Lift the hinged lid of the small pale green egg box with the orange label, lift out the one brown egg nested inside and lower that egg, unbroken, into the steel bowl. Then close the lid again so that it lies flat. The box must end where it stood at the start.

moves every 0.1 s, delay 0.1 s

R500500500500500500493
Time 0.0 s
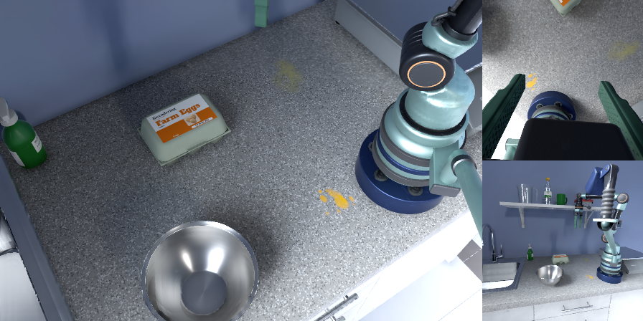C555 R509610398499600500522500598080

R497507497500503501500
R492518492501507503482
R487528488501512505500
R484536484500515507488
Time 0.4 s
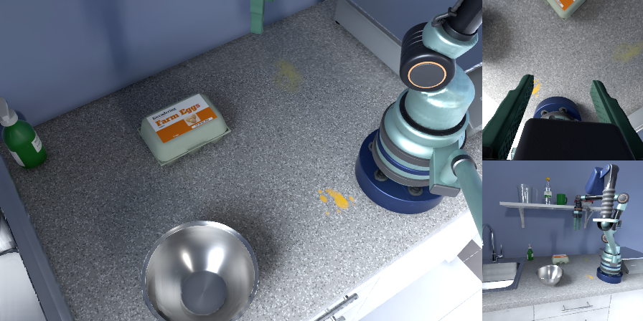C555 R506616395495600501531500595062

R482539482500517507500
R482540482499517508489
R482540481498517508500
R482540481497517508489
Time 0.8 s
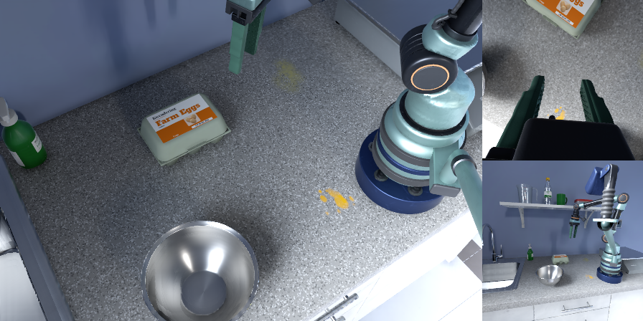C555 R498634388485599502553507584039

R481540481496517508500
R482539480495516508490
R481540482495516507500
R479542486495516507496
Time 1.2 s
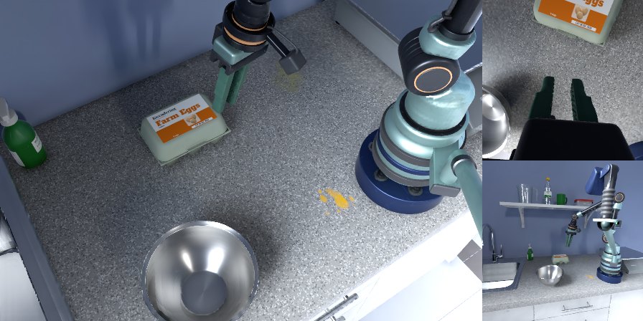C555 R490651381475597500571519568018

R479541495496513506500
R479539506498509505500
R481532514500505503500
R484523518
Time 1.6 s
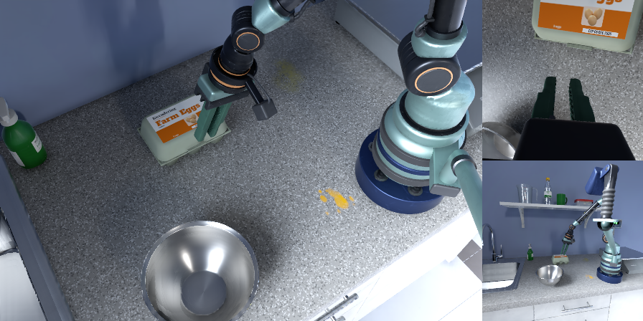C555 R481668382468595501579526556014

R490513515501501501500
R496505507
hold
hold
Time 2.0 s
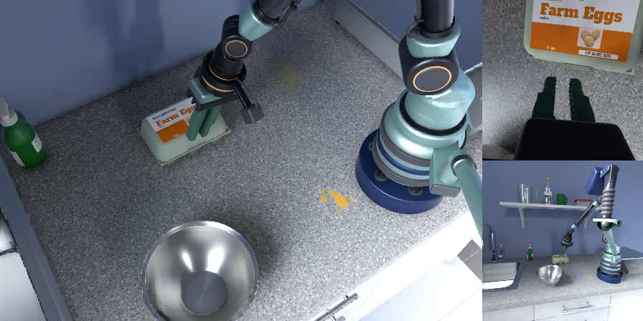C555 R479671386468595502579526556014

R500502501
R501513501
R503526500
R503534500
R501535501
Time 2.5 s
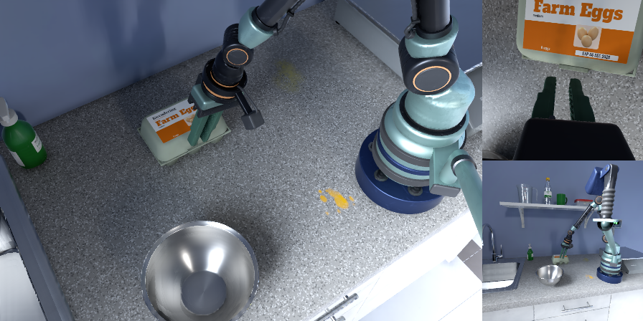C555 R479679386468595502579526556014

R497531502
R493524502
R494511503
R496500504500500500500
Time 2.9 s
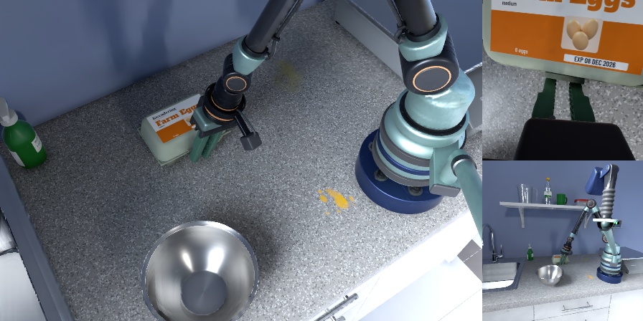C555 R478691387468595502579526556014

R498489504
R500481503
R500475504500500500500
R498473505
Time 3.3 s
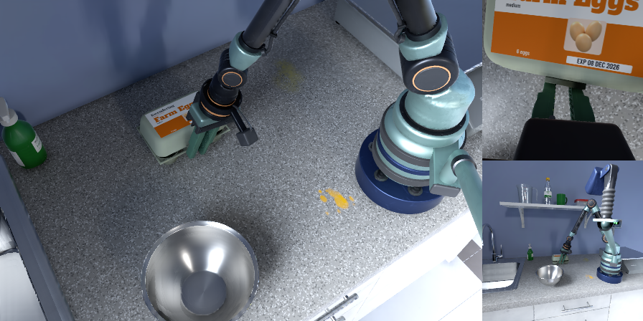C555 R477685388468595503579525556014

R496473507501500500500
R495474509
R494476512
R492477514501500499500
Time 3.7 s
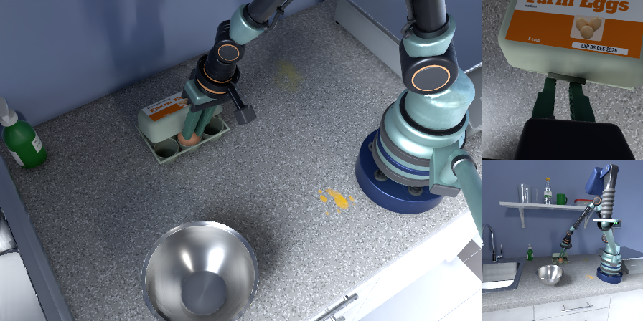C555 R476674391468595504579525556014

R491479516501500499500
R489481517501500500500
R489485519502500500500
R490488518501500499509
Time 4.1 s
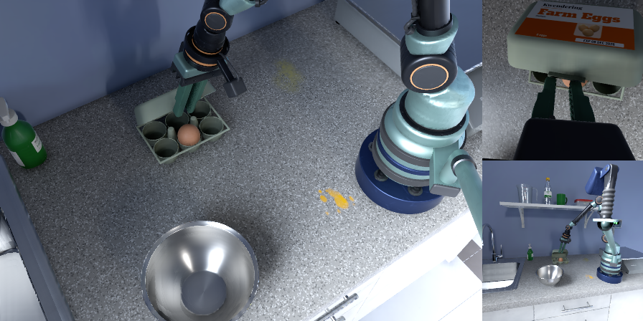C555 R471665398469595505579523556014

R498493506500500497500
R508499491498500493516
R512507484497500490500
R512514484497501487513
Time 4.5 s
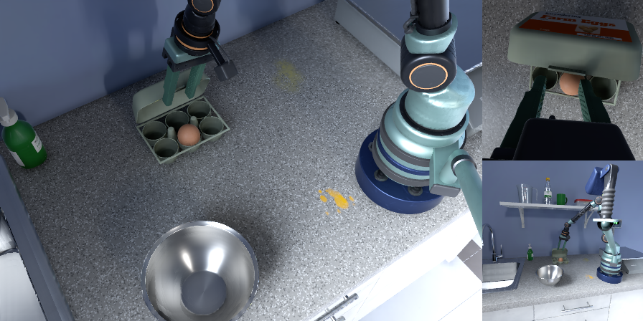C555 R472663398476597504581518556037

R509521487497502486500
R506524490498501487506
R504521493498501489500
R502515496499501492500
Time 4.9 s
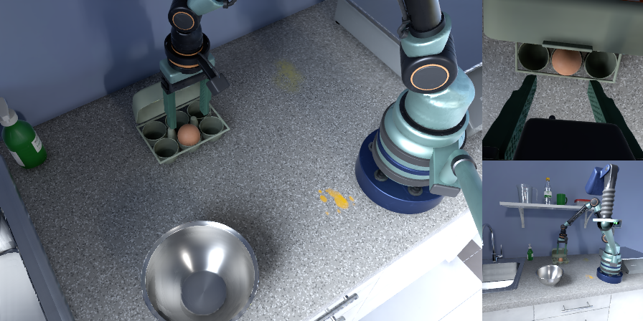C555 R475672393495600501584504554056

R501508498
hold
hold
hold
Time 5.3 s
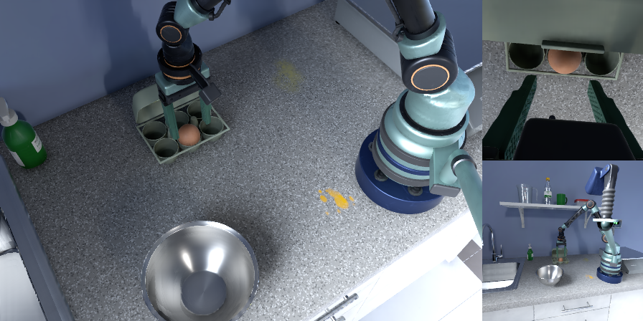C555 R476675392500600500584500554056

R496509506
R493518512
R494521511
R497519507
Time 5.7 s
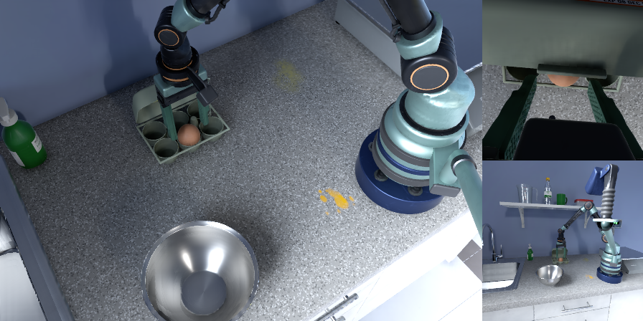C555 R474681396500600500584500554056

R498516503
R499512500
R500507500
hold
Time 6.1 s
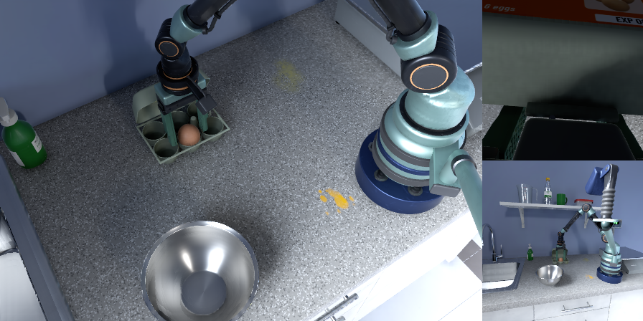C555 R473686397500600500584500554056

hold
R500499500500500500494
hold
R500500500500500500494
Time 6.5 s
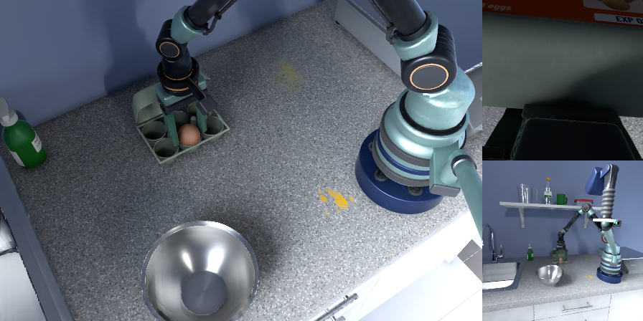C555 R473686397500600500584500554050

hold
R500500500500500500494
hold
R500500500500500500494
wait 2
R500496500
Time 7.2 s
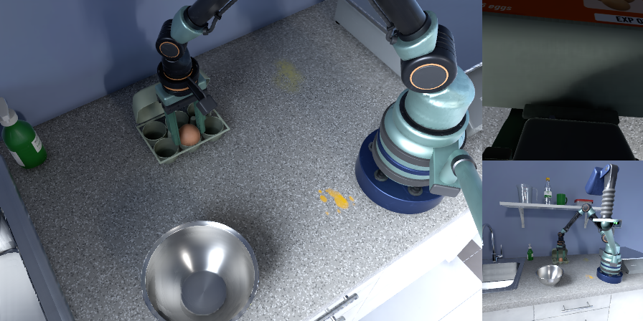C555 R473686397500600500584500554043

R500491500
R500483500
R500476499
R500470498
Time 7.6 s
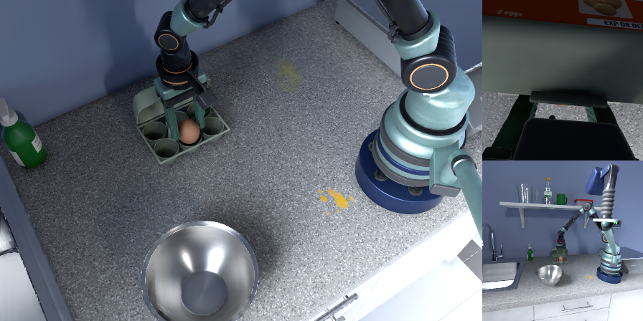C555 R473679397500600500584500554044

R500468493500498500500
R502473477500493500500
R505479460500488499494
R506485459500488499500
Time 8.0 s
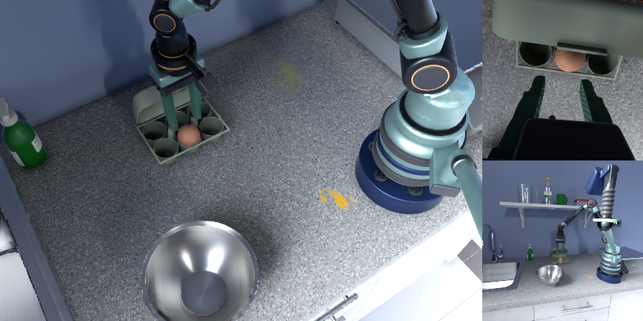C555 R474668387500600500579500562037

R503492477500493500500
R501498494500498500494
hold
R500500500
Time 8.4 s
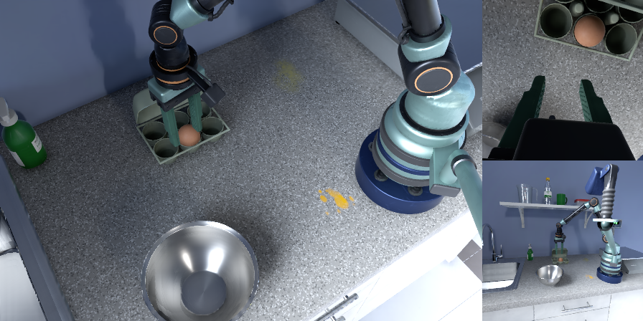C555 R475665381500600500575500566031

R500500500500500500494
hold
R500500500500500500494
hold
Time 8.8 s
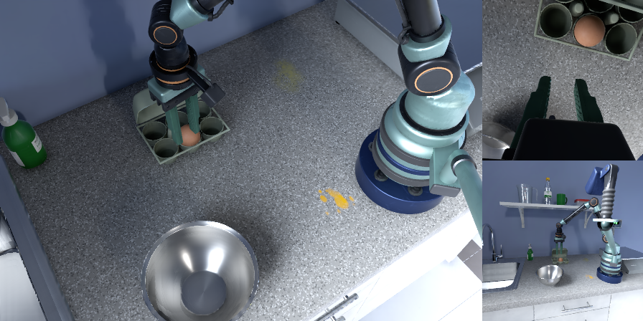C555 R475665381500600500575500566019

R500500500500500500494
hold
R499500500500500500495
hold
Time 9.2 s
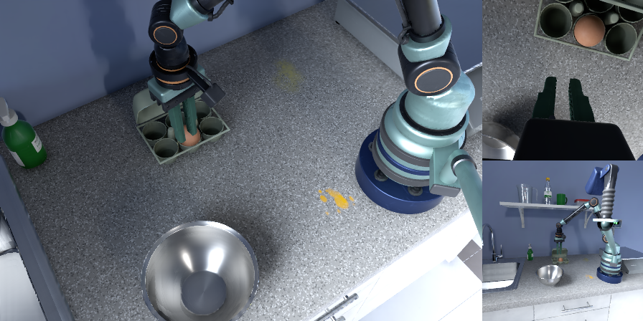C555 R475665381500600500575500566007

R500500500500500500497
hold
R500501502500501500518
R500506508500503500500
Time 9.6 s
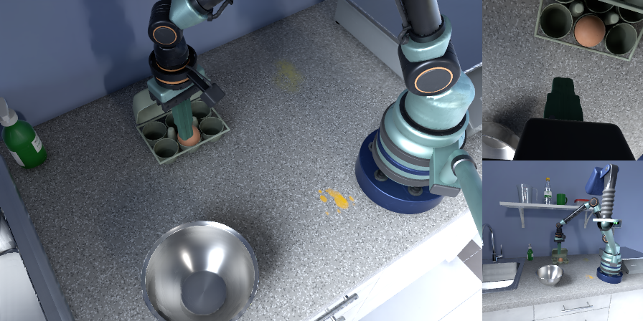C555 R475666381500600500575500566000

R500512515500506500540
R500516521500508500537
R500518523500509500519
R500515519500508500500
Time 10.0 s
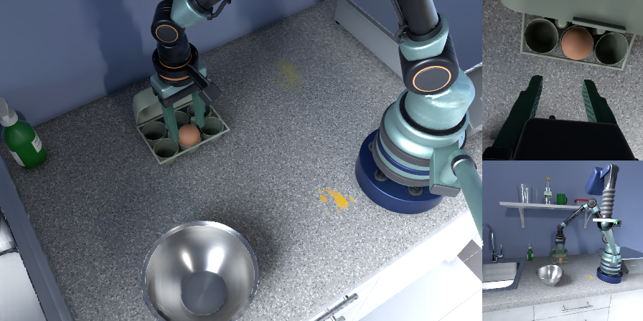C555 R475672389500600500582500558056

R500511514500506500500
R500505507
R500502502
hold
